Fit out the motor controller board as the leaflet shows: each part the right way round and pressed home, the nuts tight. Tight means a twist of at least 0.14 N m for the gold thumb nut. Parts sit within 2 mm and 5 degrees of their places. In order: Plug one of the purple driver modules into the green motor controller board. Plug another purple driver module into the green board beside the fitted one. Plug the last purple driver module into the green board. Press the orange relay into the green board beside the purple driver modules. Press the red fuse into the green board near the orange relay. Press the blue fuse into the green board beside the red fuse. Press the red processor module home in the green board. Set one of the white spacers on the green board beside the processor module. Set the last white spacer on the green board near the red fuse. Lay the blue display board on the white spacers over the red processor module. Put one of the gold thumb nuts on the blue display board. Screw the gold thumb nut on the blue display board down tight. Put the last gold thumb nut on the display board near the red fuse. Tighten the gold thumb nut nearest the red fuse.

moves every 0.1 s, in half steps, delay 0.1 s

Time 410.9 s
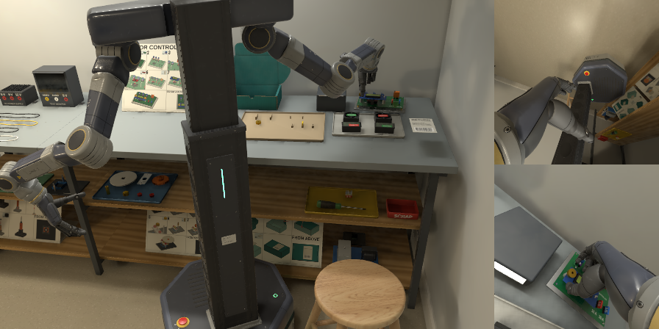C531 R607676677499600501514499599028t515518624i515578625m506543574r490540566l478539560e563631587 L353707525577538552507415552096t515512623i521394624m504394625r487393622l472396602e386635496

Rt500499500i500497500
Rt501510498i501488498m500500498r500500499l501500498
Rt500503500i500497500m500501500r500500501l501500500
Rm500500501
Rt501506499i501494499m500500501r500500499l500501500
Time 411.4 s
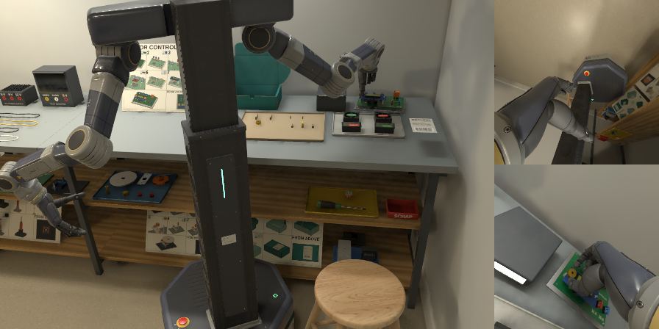C531 R607676677499600501514499599014t515527624i515567625m506544573r490540566l479539559e563631587 L353707525577538552507415552096t515512623i521394624m504394625r487393622l472396602e386635496

Rt500500501i499500500r500499500l500500501
Rt500499500r500499500
Ri499504501r500500501l500500501
hold
hold
hold
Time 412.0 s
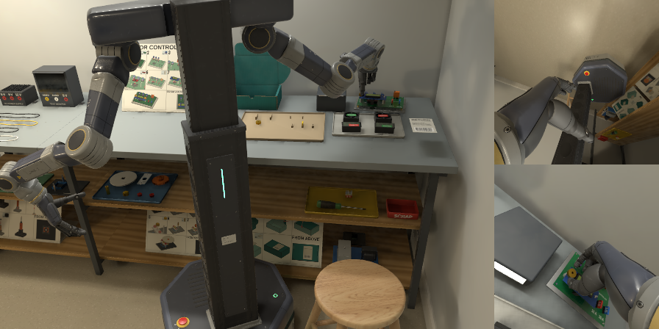C531 R607676677499600501514499599015t515526624i515567625m506543574r490540566l479539560e563631587 L353707525577538552507415552096t515512623i521394624m504394625r487393622l472396602e386635496

R500498500500506500500
R500498500500514500500
R500500500500522500500
R502504500500528500500e490514494
R502510500500520500500
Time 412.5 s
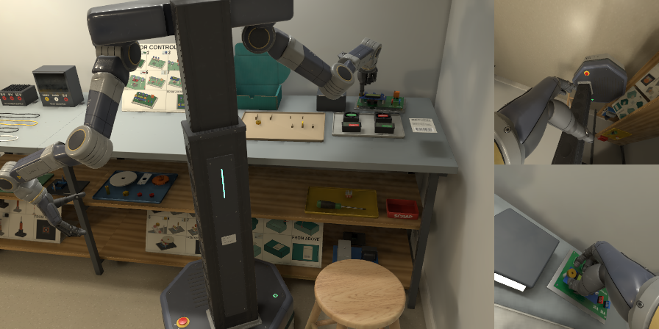C531 R607676677499600501526500597015t515526624i515567625m506543574r490540566l479539560e562632586 L353707525577538552507415552096t515512623i521394624m504394625r487393622l472396602e386635496

R500516500500508500500
R500514500
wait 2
Rt500502500i500498500
Rt500504500i500495500
hold
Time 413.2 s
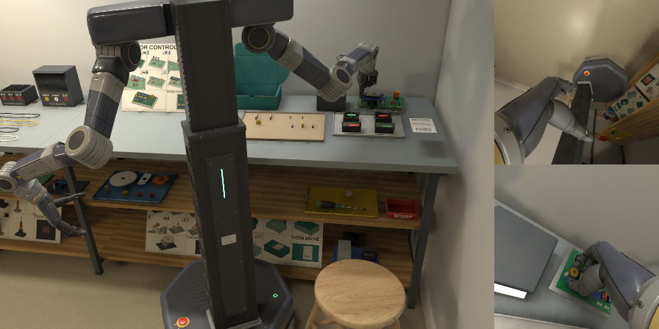C531 R608679677499600501532500595015t515526624i515567625m506543574r490540566l479539560e561634586 L353707525577538552507415552096t515512623i521394624m504394625r487393622l472396602e386635496

Rt500499500i500495500
Rt500501500i500498500
Rt500505499i501494498r500500499l500500499
Rt500507499i501493498m500500498r500500497l500500497
Rm500500497
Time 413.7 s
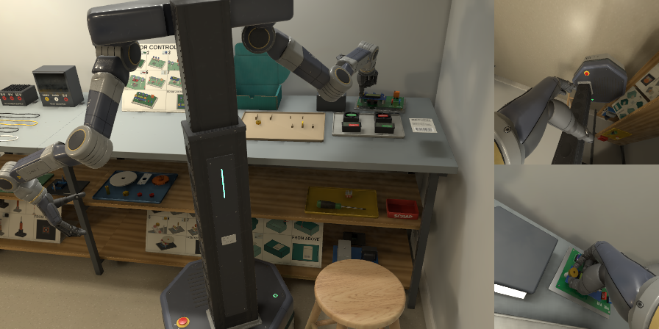C531 R608679677499600501532499595009t515529624i515563625m506543574r490540566l479539560e561634586 L353707525577538552507415552096t515512623i521394624m504394625r487393622l472396602e386635496

Rt501507498i501493498m500500497r500500497
Rt500508498i501491498m500500497r500501497l501501498
Rt500509498i501490497m500500497l501501498
Rt501510498i502489497m500500497r500501498l501501498
Rt501512497i502488496m500500497r500501498l500500498
Rt501513497i502487496m500500497r500501497l500500498
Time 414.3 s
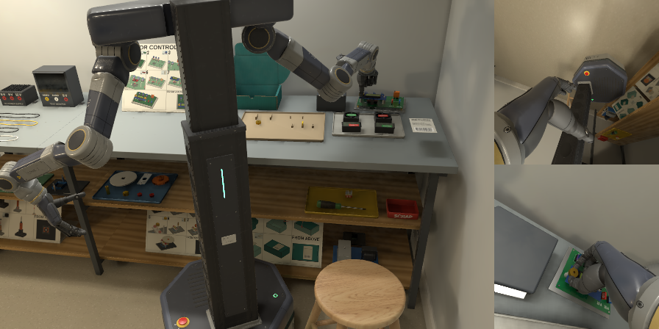C531 R608679677499600501532499595008t515530624i516561625m506544568r490541561l479540555e561634586 L353707525577538552507415552096t515512623i521394624m504394625r487393622l472396602e386635496

Rt500514496i502485495l500500498
Rt501515496i503484495m500501498r500501498l500501498
Rt501516495i503483494m500501498r500501498
hold
hold
Rm500500498r499501499l500500499
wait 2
Rt501512496i502488496m500500502r500499501l500500501
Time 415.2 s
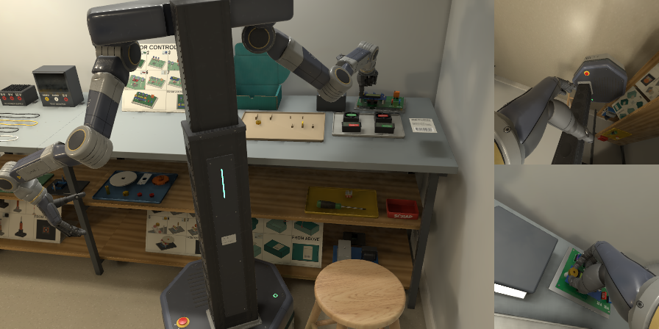C531 R608679677499600501532499595007t516531624i516561625m506545563r490543557l478541552e561634586 L353707525577538552507415552096t515512623i521394624m504394625r487393622l472396602e386635496

Rt500498500i500502500m500500503r501499502l500500502
Rt499495500i501505500m500500504r500499503l501499503
Rt495496500i505504500
Rt490500500i510500500m500500502r500500502
Rt486505500i512495500m500500502r500500502l500500501
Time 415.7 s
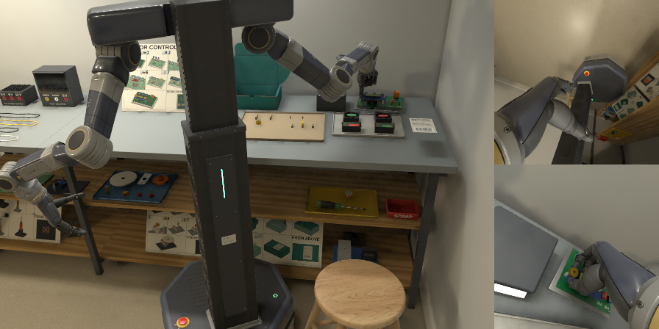C531 R607679677499600501532500595013t514527624i519565625m506545567r490542560l479540554e561634586 L353707525577538552507415552096t515512623i521394624m504394625r487393622l472396602e386635496

Rt489507500i509493500l500500501
Rt497509500i502491499m500500502l500500501
Rt506514498i495487496r500500501l500500501
Rt512518496i492483494
Rt514513497i494487495m500500501l501500501
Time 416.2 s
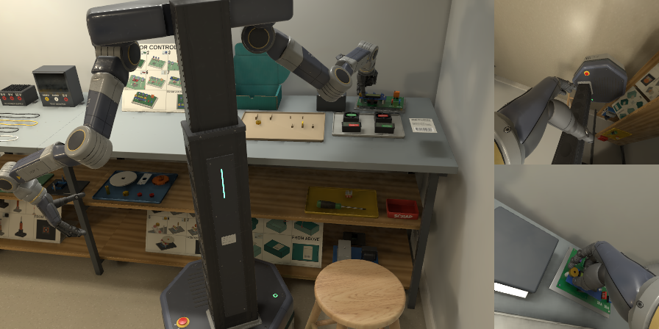C531 R607679677499600500532500595001t505534625i528556625m506545569r490542562l478540556e561634586 L353707525577538552507415552096t515512623i521394624m504394625r487393622l472396602e386635496

Ri494487495r500500501
Rt513512497
Rt512514496i493486494
Rt513515495
Rt513516494i495485493
Rt514517494i497484493
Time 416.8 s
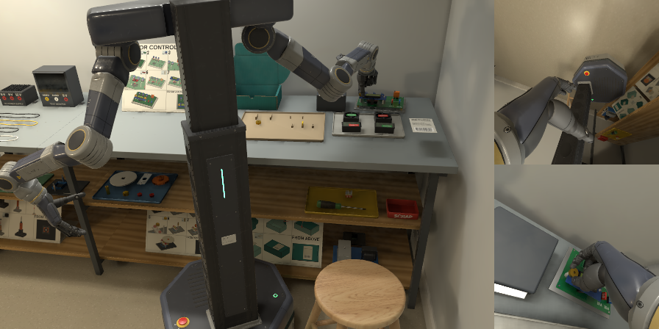C531 R607679677499600501532500595004t507533625i522558626m506545570r490542563l479540557e561634586 L353707525577538552507415552096t515512623i521394624m504394625r487393622l472396602e386635496

Rt514518494
hold
Rt509499500i497502500l500500501
Rt509495500i496505500
Rt508495500i496506500m500500501
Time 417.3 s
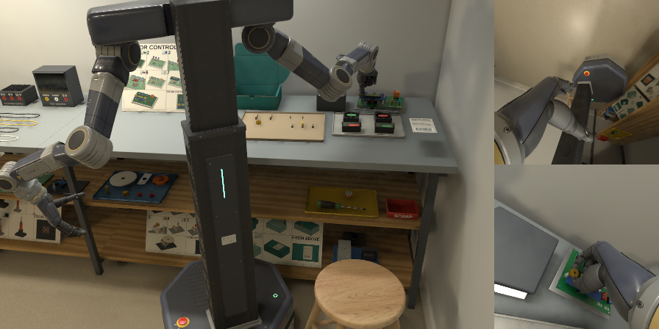C531 R607679677499600501532499595006t509531624i518560626m506545570r490542563l479540557e561634586 L353707525577538552507415552096t515512623i521394624m504394625r487393622l472396602e386635496

Rt501497500i501503500
Rt492499500i508500500
Rt486503500i512496500
Rt485506500i512494500
Rt492508500i506492499
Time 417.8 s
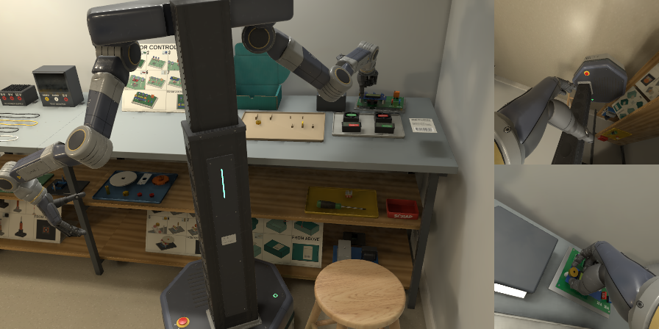C531 R608679677499600501532500595012t510528624i523564626m506545571r490542563l479540557e561634586 L353707525577538552507415552096t515512623i521394624m504394625r487393622l472396602e386635496

Rt503512499i498489497
Rt511517497i493484495
Rt512519496i492483494
Rt513512497i494487495
hold
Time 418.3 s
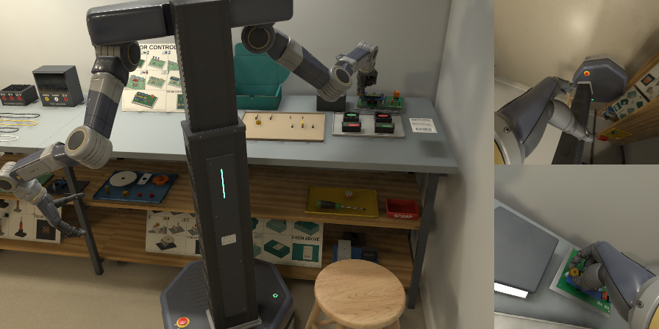C531 R607679677499600500532500595000t506535625i527555625m506545571r490542563l479540557e561634586 L353707525577538552507415552096t515512623i521394624m504394625r487393622l472396602e386635496

Rt513513496i494487494
Rt513514495i494487493
Rt513516494i494486493
Rt513517494
Rt513518494i497484493
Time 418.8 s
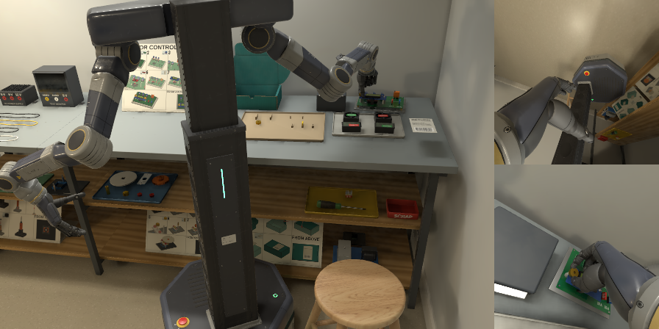C531 R607679677499600501532500595005t508532624i521559626m506545571r490542563l479540557e561634586 L353707525577538552507415552096t515512623i521394624m504394625r487393622l472396602e386635496

Ri498483493
hold
Rt508512496i499488496
Rt508501499i499499499
Rt507495500i498506500
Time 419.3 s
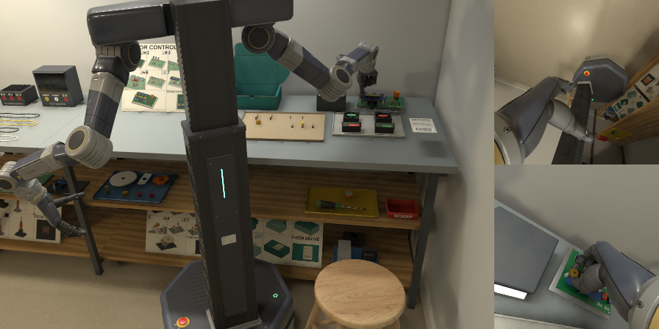C531 R607679677499600501532499595007t510531624i516560625m506545571r490542563l479540557e561634586 L353707525577538552507415552096t515512623i521394624m504394625r487393622l472396602e386635496

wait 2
Rt500498500i500501500
hold
Rt500500501
Rt499500500i500501500m500500501r500499501
Rt499500500m500499503r500498503l500499501
hold
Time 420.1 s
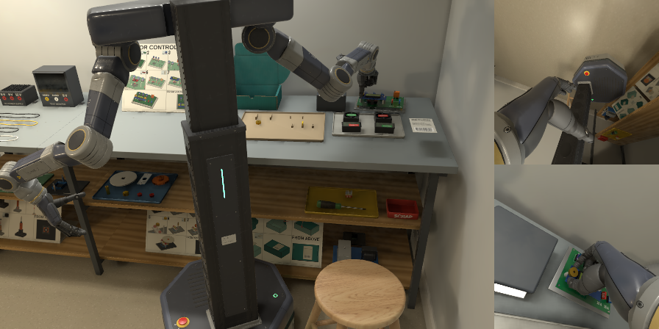C531 R608679677499600501532500595013t516527624i515565625m506545571r490542563l479540557e561634586 L353707525577538552507415552096t515512623i521394624m504394625r487393622l472396602e386635496

R500496500t500496500i500504500r500500502
R500492500t500495500i500504500r500500501l500500501
R500488500t500496500
R500484500t500499500
R500486500
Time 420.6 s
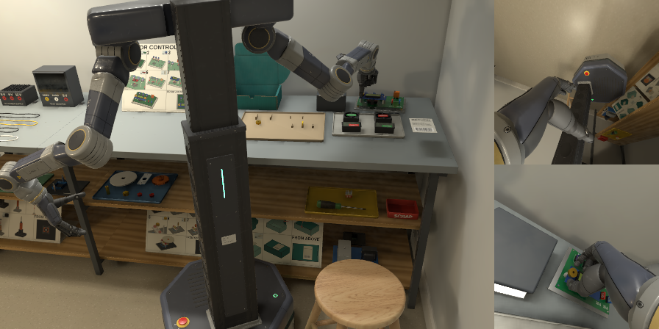C531 R608677677499600501532500595019t515523624i515570625m506544574r490540566l478539559e561633586 L353707525577538552507415552096t515512623i521394624m504394625r487393622l472396602e386635496

hold
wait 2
Rt500499501i500502501m500500501
Rt500492502i501511502m499501512
Rt500479502i503522502m498510532
Rt500471499i506526499m497543547
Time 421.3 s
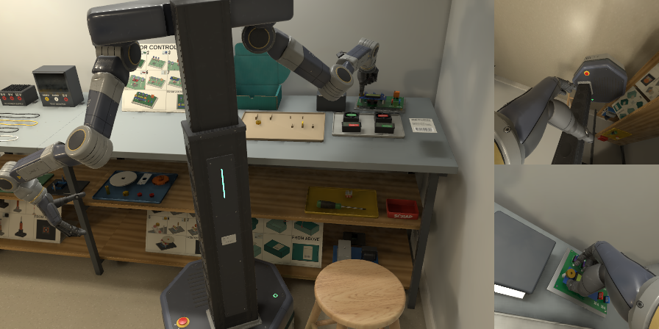C531 R608676677499600501532499595023t515521625i516574627m506543577r490540566l478539559e562633586 L353707525577538552507415552096t515512623i521394624m504394625r487393622l472396602e386635496

Rt500473497i506524497m500558538
Ri506515497m502546518
Ri503508498m503526502
Rm501511499
hold
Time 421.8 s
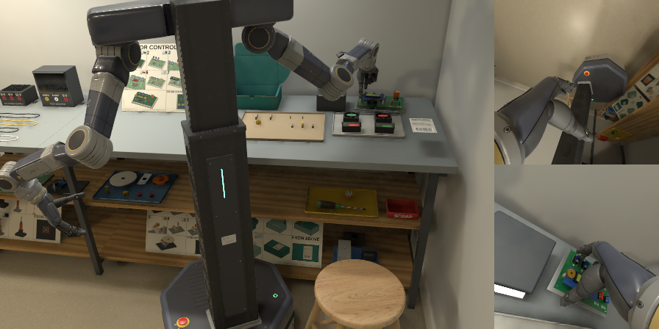C531 R608676677499600501532500595096t515489623i524605624m506600626r490540566l478539559e562633586 L353707525577538552507415552096t515512623i521394624m504394625r487393622l472396602e386635496

Rt500503501i500499501m500499500
R498498498500496498500t500513501i500490501m500489500
R496500499500490498500t500516501i500488501m500488500
R496500499500484498500i500487500m500488500
R498500500500482500500t500510500i500489500m500488500
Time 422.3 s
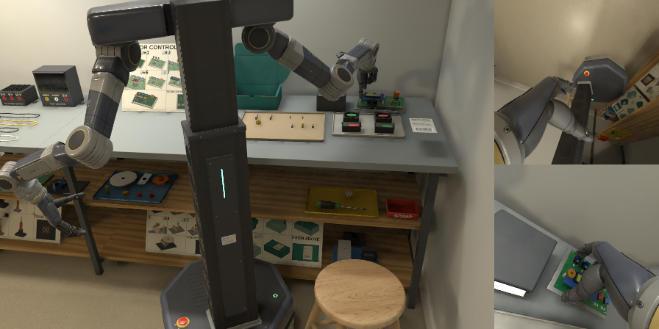C531 R607676677500600500529499596083t515499625i523597626m506597625r490540566l478539559e562633586 L353707525577538552507415552096t515512623i521394624m504394625r487393622l472396602e386635496

R500498500500484500500t500514500i500488500m500488500
R500498500500484500500t500515500i500488500m500488500
R498500500500484500500t500512500i500488500m500488500
R498500500500484500500t500510500i500488500m500488500
R500502500500482500500t500499500i500499500m500499500
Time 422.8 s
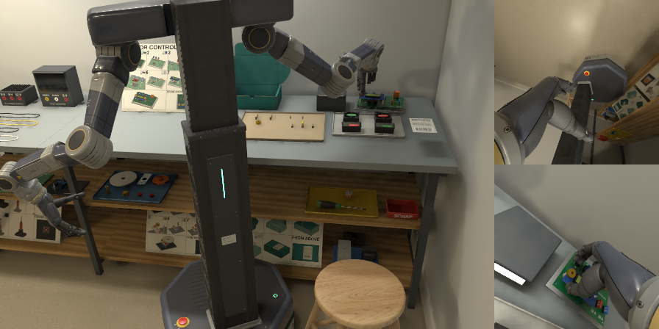C531 R607676677500600500513500599046t515518624i523578625m506579625r490540566l478539559e563631587 L353707525577538552507415552096t515512623i521394624m504394625r487393622l472396602e386635496

R500502498500484500500t501509498i500495499m500496499r500500499l501500499
R500504498500484500500t500502500i500496500m500496500r499500500l501500500
R500506500500484500500t501509498i500494499m500494499r500500499
R500508500500488500500t501518495i499490498m500490497r500500497l500500498
R500508498t500503500i500498500m500498500r501500500l500500501
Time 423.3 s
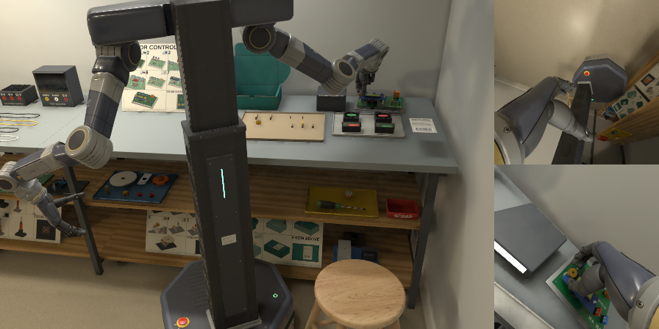C531 R607677677500600500497500600029t515526624i524569625m506570625r490540566l479539559e564629590 L353707525577538552507415552096t515512623i521394624m504394625r487393622l472396602e386635496

R500506498t500509498i500495499m500495499r500500499l500500499
R498506502500500500500t499491502i501505501m500504502r500500502l500500502
Rt499491502
Rt499489502
Rt500494501
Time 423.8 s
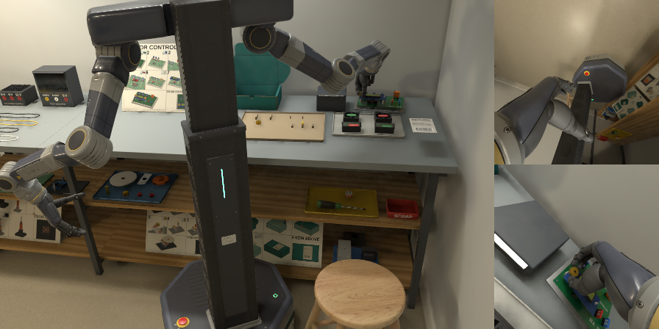C531 R607679677500600500495500600025t515528624i524568625m506568625r490540566l478539559e564629591 L353707525577538552507415552096t515512623i521394624m504394625r487393622l472396602e386635496

hold
hold
hold
Rt500505500i500496500m500495500
R500502498
Rt500506500m500495500
